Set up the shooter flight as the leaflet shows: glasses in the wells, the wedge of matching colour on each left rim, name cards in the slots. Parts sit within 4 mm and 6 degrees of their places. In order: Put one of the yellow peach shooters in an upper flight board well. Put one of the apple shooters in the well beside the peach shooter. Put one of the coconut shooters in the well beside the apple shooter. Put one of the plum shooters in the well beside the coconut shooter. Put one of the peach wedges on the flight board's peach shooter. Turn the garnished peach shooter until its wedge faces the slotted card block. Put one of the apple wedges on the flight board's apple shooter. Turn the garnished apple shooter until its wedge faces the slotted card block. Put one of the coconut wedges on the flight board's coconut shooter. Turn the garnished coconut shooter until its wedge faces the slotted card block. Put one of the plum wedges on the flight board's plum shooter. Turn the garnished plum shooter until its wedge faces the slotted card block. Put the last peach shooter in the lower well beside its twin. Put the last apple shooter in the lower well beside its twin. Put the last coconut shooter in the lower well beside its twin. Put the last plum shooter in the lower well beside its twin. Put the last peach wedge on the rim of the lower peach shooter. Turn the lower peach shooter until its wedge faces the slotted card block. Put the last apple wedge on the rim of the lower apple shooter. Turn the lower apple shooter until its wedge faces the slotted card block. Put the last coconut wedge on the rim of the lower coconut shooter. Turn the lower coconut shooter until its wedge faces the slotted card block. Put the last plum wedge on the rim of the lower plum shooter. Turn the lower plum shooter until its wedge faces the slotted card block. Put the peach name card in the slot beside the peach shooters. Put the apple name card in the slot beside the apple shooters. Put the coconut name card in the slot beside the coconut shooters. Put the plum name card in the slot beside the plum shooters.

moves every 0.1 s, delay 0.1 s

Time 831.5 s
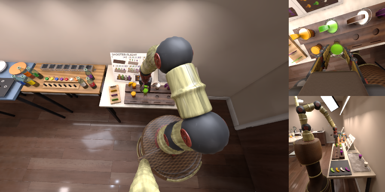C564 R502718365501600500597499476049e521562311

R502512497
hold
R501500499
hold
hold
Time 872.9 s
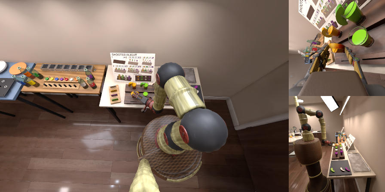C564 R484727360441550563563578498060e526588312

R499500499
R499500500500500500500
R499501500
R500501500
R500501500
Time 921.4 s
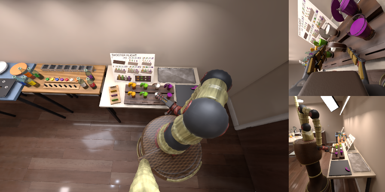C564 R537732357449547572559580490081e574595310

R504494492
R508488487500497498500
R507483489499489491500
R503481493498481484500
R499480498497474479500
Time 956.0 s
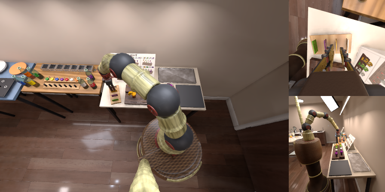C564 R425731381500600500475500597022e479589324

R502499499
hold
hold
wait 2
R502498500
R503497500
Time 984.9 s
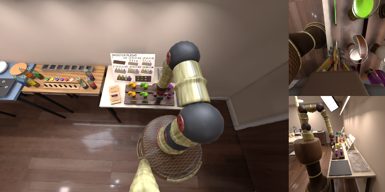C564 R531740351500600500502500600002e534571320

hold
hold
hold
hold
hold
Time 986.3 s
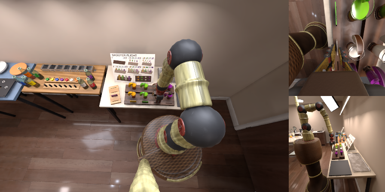C564 R530732349500600500502500600012e533562312

R453464507499496500500
R443472510499496500500
R438480512499495501500
R437485512499495501500
R437488511500495501500
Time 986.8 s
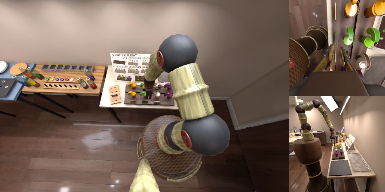C564 R503716355501600500494500600022e519556307

R437491511500494502500
R437494511500494502500
R436497511500495502500
R436499512500495502500
R437502512500495502500
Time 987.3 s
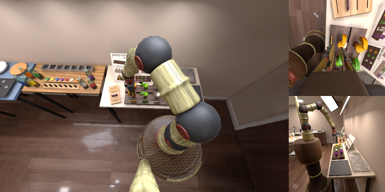C564 R468713361501600500485500599022e502561310

R437506512500495501500
R438510512500495501500
R442518511500495502500
R449524509500496502500
R467528506
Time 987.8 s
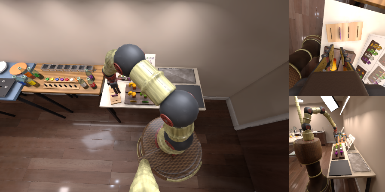C564 R436720368501600500476501597022e484576317

R485528503
R498521499
R501511499e497516503
hold
hold
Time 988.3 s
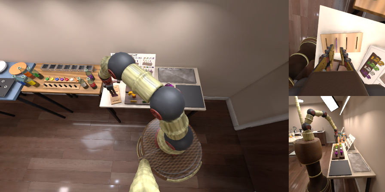C564 R429730369500600500475500597022e480583319

R500497500
R501500499500499500500
hold
hold
hold
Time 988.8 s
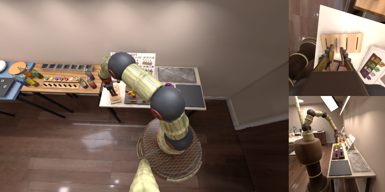C564 R429730369500600500474500597022e480583319

hold
R502498500
R503498500
hold
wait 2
R500504498
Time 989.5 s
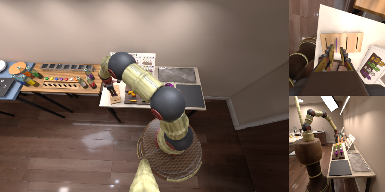C564 R429730369500600500474500597022e480582319

R499510498500501500500
R500514499
R500513500
R501510500
R502506499500500501478
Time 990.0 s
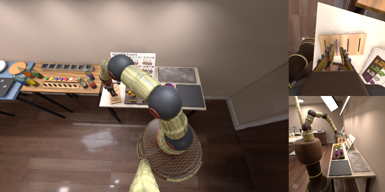C564 R429737369501600500475500597022e478588320

R502502499
R502501499
hold
hold
hold
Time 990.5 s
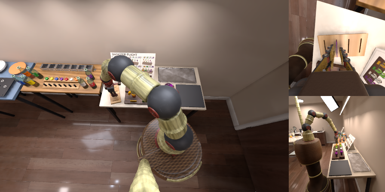C564 R429739369500600500475500597011e478589321

hold
hold
hold
hold
hold
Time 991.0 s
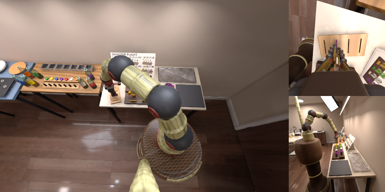C564 R429739369500600500475500597002e478589321

hold
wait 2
R502483499
R503467499
R510451498500501500500
R521445495500502500500
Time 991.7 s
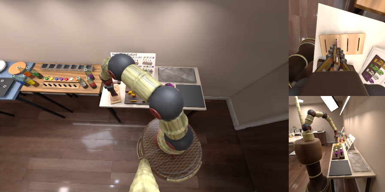C564 R430730368500600500475500597002e482579317

R533447494500503500500
R545455492499503500500
R553465491499503500500
R558474491499504499500
R562483490499504499500
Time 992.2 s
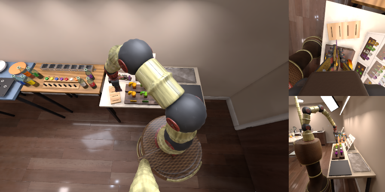C564 R451706365498600501480499598002e501558309

R563488489499504500500
R565493488499504499500
R565497489500504499500
R565501489500503499500
R565503489500504500500
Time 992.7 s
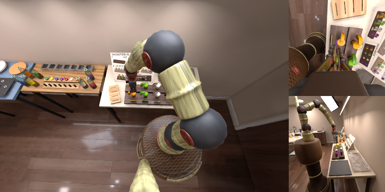C564 R484702360497600500488499599002e519550302

R564505489500504500500
R565507489500504499500e525500497
R564510490500504499500
R564512489499504499500
R564514489500503499500
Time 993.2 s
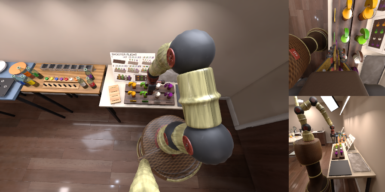C564 R518706354494600500495500600002e533548300

R563516490500503499500
R562519489500503498500
R560522490500503498500
R553525492500503498500
R542527493
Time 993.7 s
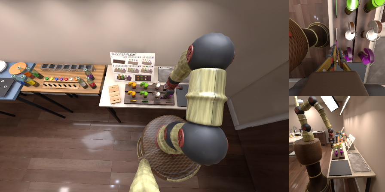C564 R550717350493600500501500600002e548555305

R525528497500501498500
R509527500
R501520502
R499511500
R500504499501500500500
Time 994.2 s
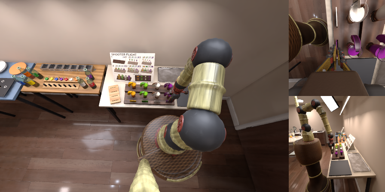C564 R559730349495600499502501600002e552564313

hold
hold
hold
hold
hold
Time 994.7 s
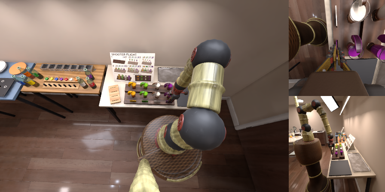C564 R559731349495600500502500600002e553564313

R499499499
R498499499
hold
hold
hold
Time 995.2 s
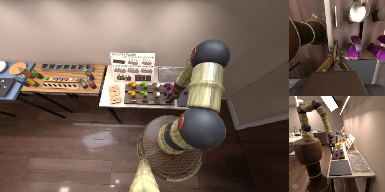C564 R559731349495600500502500600002e553564313

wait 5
R500499499
R502501499
R504502499
R504502499
R503503499
R501503499
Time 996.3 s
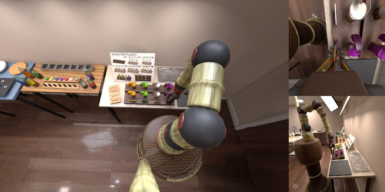C564 R560733349495600500502500600002e554566314

R500502499
R500502499500500499500
R500503499500500498500
R499503499500500498500
R498504499500500497500
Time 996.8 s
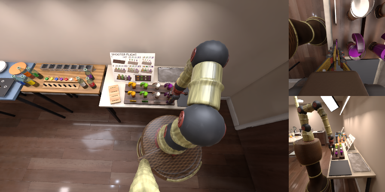C564 R561735350496600500502500600002e554568317

R498504499
R498503499501500498500
R499501498
R499501498500500499500
R500501498
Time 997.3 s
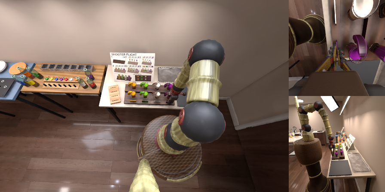C564 R560737350500600500502500600002e552569318

R500499499500500500500
hold
hold
hold
hold
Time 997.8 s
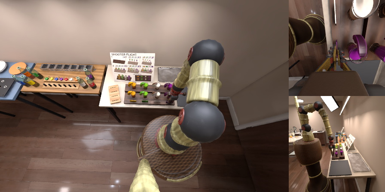C564 R560737350500600500502500600002e552569319

hold
R500499498500500500510
R500499498500500499506
hold
R499499499500500500500
hold
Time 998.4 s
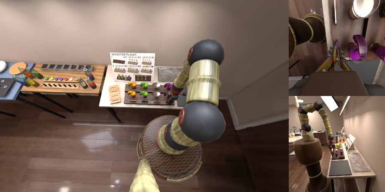C564 R560737350500600500502500600006e552569319

hold
R500498499
hold
hold
R500487497
R500475494
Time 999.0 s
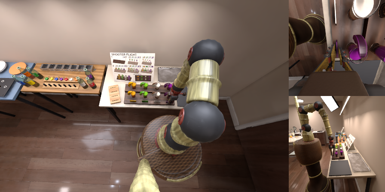C564 R560737349500600500502500600012e552567317

R501467491
R503464488500500500540
R505458485500500500540
R506454482499500500540
R507454482499500500540
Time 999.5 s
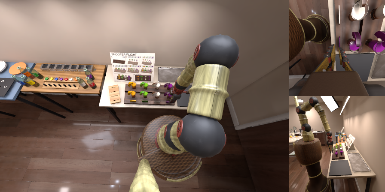C564 R562717344500600501502499600015e550551300

R507458483499500500540
R505467486499500500535
R503477490
R502489495
R501496499
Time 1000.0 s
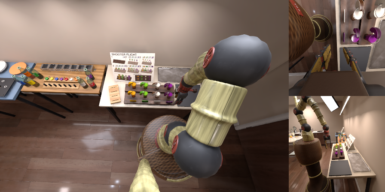C564 R564700338500600501502499600057e547541286

hold
hold
hold
hold
R501498498
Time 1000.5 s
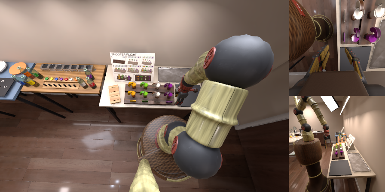C564 R565700337500600500502500600061e547541286

R501498498
hold
hold
hold
hold
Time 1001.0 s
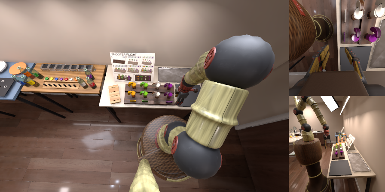C564 R565700337500600500502500600061e547541286

hold
hold
hold
hold
hold
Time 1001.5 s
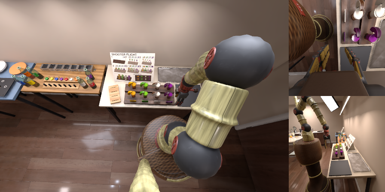C564 R565700337500600500502500600061e547541286

done
